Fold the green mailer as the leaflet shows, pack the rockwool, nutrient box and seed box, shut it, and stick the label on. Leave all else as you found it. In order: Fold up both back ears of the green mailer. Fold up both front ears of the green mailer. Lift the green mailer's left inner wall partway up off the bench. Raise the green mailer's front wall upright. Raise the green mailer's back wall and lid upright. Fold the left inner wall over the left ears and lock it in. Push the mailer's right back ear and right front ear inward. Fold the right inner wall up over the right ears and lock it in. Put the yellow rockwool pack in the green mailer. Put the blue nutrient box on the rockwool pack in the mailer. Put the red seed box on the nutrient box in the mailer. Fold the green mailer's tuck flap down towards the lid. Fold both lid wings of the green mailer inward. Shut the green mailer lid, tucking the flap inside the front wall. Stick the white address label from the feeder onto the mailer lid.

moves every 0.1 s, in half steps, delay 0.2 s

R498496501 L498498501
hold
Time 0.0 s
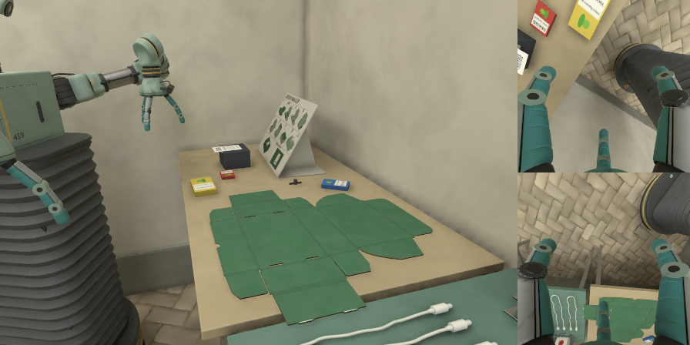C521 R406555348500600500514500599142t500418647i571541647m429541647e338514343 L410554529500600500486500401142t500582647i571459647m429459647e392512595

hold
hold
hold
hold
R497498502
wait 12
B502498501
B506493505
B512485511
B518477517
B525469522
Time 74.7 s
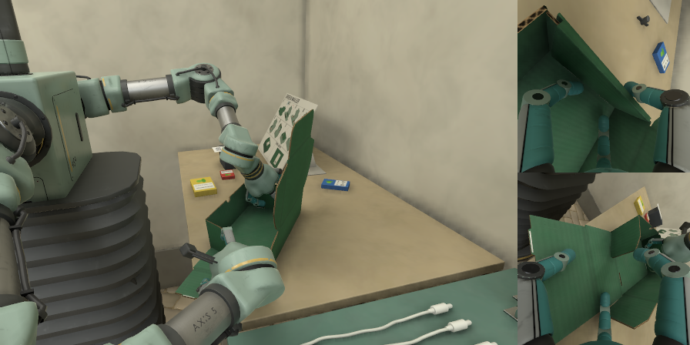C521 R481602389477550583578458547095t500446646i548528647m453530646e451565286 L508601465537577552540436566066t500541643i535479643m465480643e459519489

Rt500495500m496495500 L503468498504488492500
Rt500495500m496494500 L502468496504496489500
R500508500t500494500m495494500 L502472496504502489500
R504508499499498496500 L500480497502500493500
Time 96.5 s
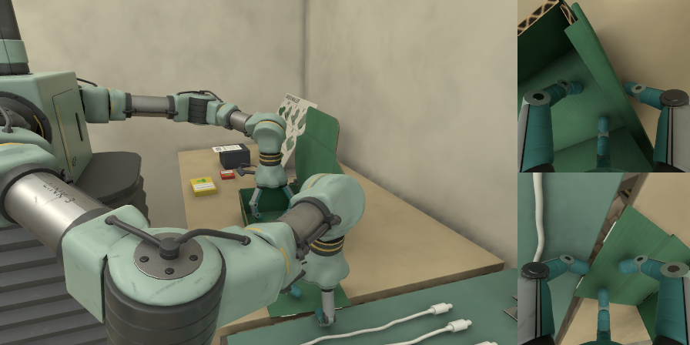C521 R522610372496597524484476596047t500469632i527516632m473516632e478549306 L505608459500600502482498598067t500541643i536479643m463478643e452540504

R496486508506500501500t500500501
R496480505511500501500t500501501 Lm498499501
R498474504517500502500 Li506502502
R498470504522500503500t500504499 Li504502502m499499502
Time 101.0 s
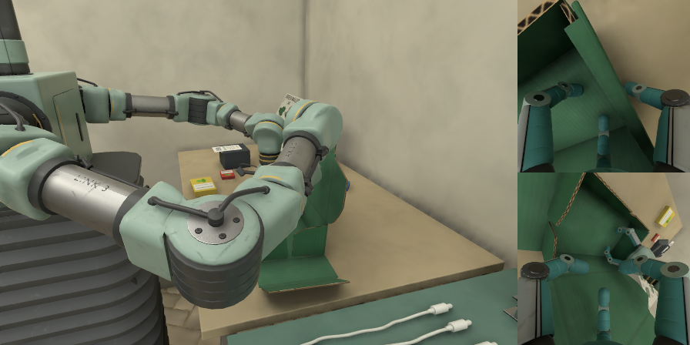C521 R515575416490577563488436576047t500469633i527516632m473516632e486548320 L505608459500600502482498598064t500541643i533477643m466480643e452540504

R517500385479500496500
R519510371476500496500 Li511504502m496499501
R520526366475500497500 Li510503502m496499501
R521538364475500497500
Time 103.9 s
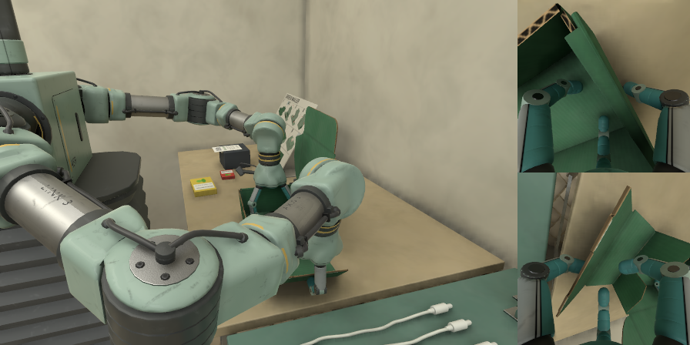C521 R520598384492588546486453587047t500468633i527516632m473516632e477549305 L504608459500600502483498599066t500540643i536478644m464479643e451540504

R489430561526500505500
R486438574517500502500 Li497499501
R485450582t500502499 Li498500501
R485462585 Lm496498501
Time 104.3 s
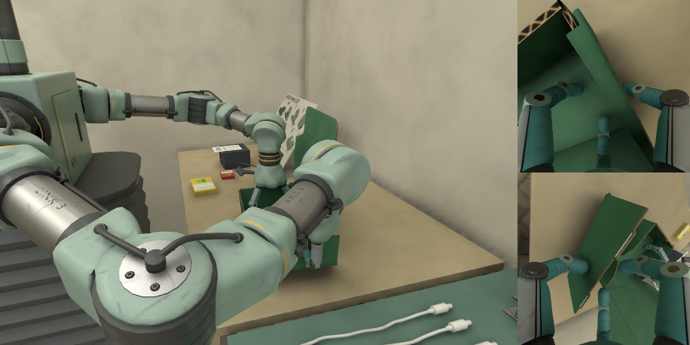C521 R519586393490578561488438577048t500468633i527516632m473516632e478550306 L504608459500600502483498598065t500541643i533477644m464480644e451540504

R487476581 Li500500501
R486486574 Li500501501
R487494568t500501500 Li501501501
R490498559 Li502502501
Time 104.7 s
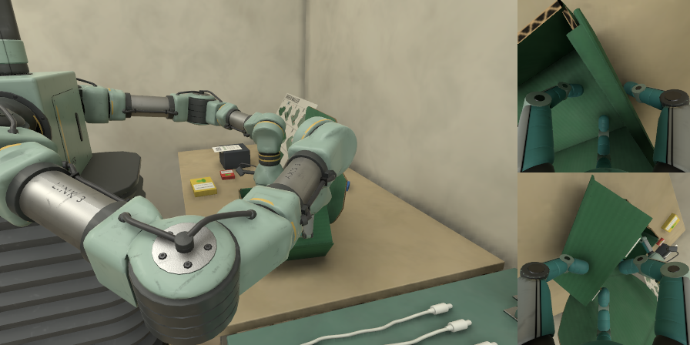C521 R516579406490577563488436576047t500469632i527516632m473516632e483549315 L504608459500600502483498598065t500541643i532477643m464480643e451540504

R492500545
R494502528 Li503502501
Li503503502
R498500507 Li504503502
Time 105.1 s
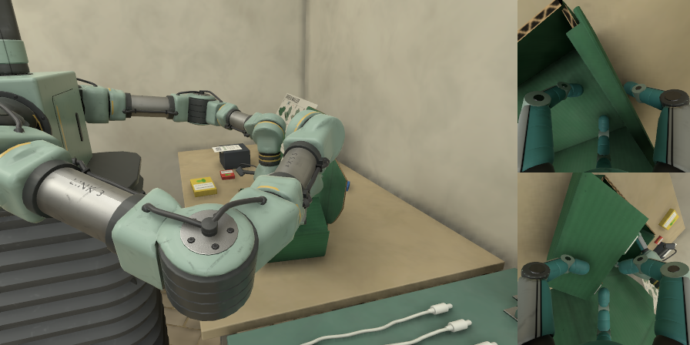C521 R515579416490577563488436576046t500470632i527516632m473516632e486550320 L504608459500600502482498598065t500541643i533477643m465480643e452540504

Li504504502
Rt500499501 Li505504502m496497502
Rt500498502i501501502m499501502 Li505505501
R500490487t500494509i508505511m492505511 Li506505501m495497502
R504476466t500485515i508505511m492505511
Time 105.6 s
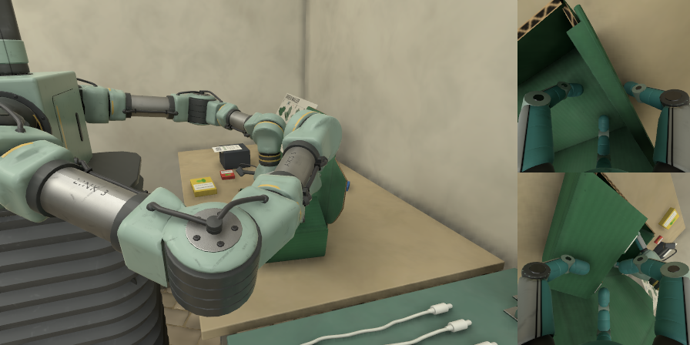C521 R515579417490577563488436576046t500470632i527516632m473516632e486550321 L504608459500600502482498598065t500541643i533477643m465480643e452540504

R509464437t500484513
R511460416497500500500t500487507 Li505504502
R513464396t500497500 Lm494497502
R512470379t500502496 Li504502502
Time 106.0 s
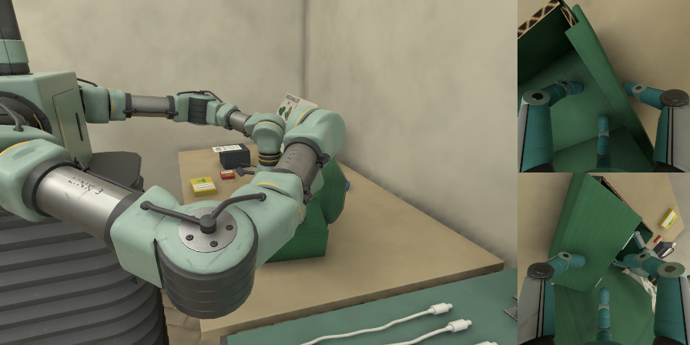C521 R516576410490577563488436576068t500456646i536521643m464521643e484547315 L504608459500600502482498598065t500541643i536480643m465480643e451540504

R514474368497500500500t500505495 L495500506
R512478362t500503498 L496476511503502500500i503500502
R511498370494500499500t500502500 L497446512m494497502
R507528388494500499500 L499412511i500499501m498499501
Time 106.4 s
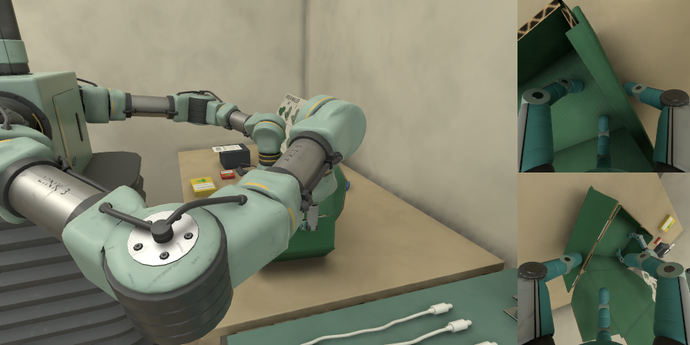C521 R518571390490578562487438577067t500458643i536521644m464521644e477542301 L504608459500600502482498598066t500540643i538482644m464479644e451539504

R503562422 L495392516494502499500t500501500i497498499m503502499
R498586458494500499500 L492390526482500496500t500502501i496498499
R496592488 L490414543468500495500m504502499
R496586505 L489448554457500493500t500501500m502501499
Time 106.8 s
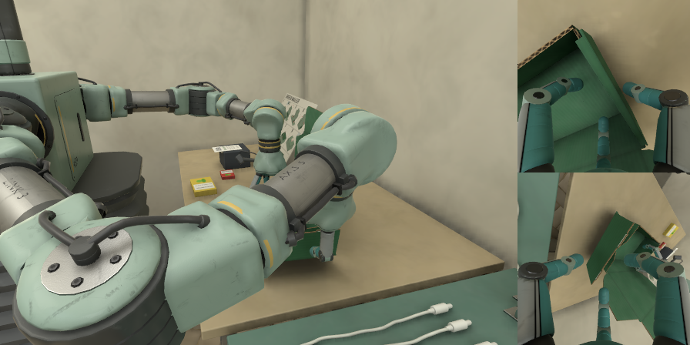C521 R520576372491580560487439578067t500459644i536521644m464521644e470542293 L504594461500600501484499599069t500540643i538481644m461478645e450530508

R496570508497500500500 L489482554455500494500
R498554507 L490502546459500493500
R497536502 L492508529474500495500
L494506515485500497500
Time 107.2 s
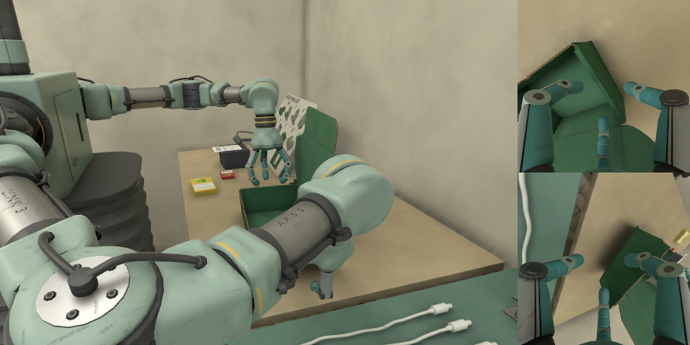C521 R520591371490581558487441580066t500459644i536521644m464521644e469547294 L503586469504598478484522596067t500541643i536480644m464479644e440533521

hold
hold
hold
hold
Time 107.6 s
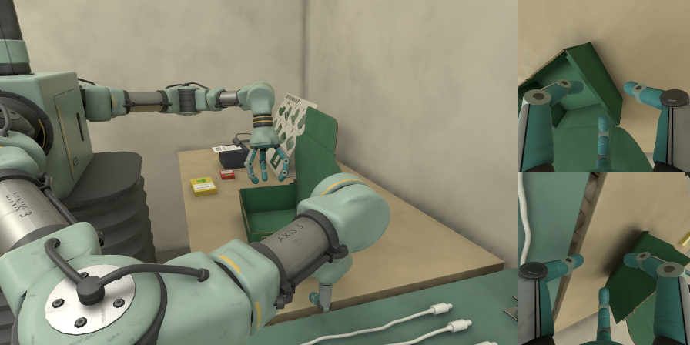C521 R520595371490581558487441580066t500459644i536521644m464521644e469548294 L503587471505595469484531594067t500541643i536480644m464479643e437536523

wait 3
R496494501 L494498499
hold
L496498501
hold
R498498501
